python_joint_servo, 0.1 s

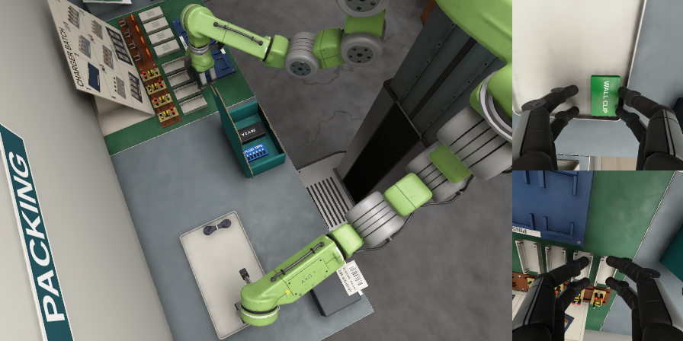R joints 38 -13 54 66 49 -126 -98, 433 -447 905, 14 0 -99, -26 97 -4, 24, tips 18 -20 146, 18 20 147, -18 20 147, -18 -20 147. L joints 11 -1 59 32 36 -109 29, 536 280 848, 0 -1 -100, -100 -8 0, 57, tips 18 37 147, 18 -36 147, -18 -37 146, -18 37 146. Torso joints 780. Base. Camera 530 280 1886, -13 -33 -93, -92 40 -2
right.servo_j([0.666, -0.224, 0.941, 1.155, 0.859, -2.195, -1.706])
right.gripper.move(0.024)
right.move_thumb(0.018, -0.020, 0.146)
right.move_index(0.018, 0.020, 0.147)
right.move_middle(-0.018, 0.020, 0.147)
right.move_ring(-0.018, -0.020, 0.147)
left.servo_j([0.185, -0.020, 1.026, 0.557, 0.622, -1.904, 0.510])
left.gripper.move(0.057)
left.move_thumb(0.018, 0.037, 0.147)
left.move_index(0.018, -0.036, 0.147)
left.move_middle(-0.018, -0.037, 0.146)
left.move_ring(-0.018, 0.037, 0.146)
torso.move(0.780)
base.move(0.000, 0.000, 0.000)

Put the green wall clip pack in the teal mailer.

right.servo_j([0.665, -0.222, 0.939, 1.153, 0.858, -2.194, -1.705])
right.move_middle(-0.018, 0.020, 0.146)
left.servo_j([0.183, 0.025, 0.995, 0.534, 0.614, -1.889, 0.504])
left.gripper.move(0.058)
left.move_index(0.018, -0.037, 0.147)
left.move_middle(-0.018, -0.038, 0.146)
